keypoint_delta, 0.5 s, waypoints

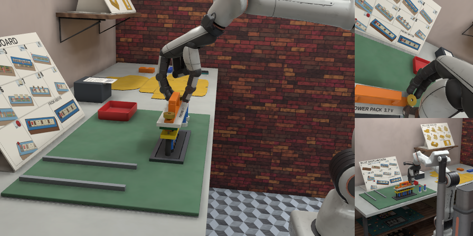R 12 237 962, 0 100 -2, -87 1 50, 27, tips 22 42 176, 33 90 177, 8 91 177, -14 59 85, -31 57 77. Base. Camera 368, 1 30 95, 100 -4 0

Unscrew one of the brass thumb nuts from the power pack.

R499500499483500482514499526t499499500i500500500m500500500r499497508l501500506
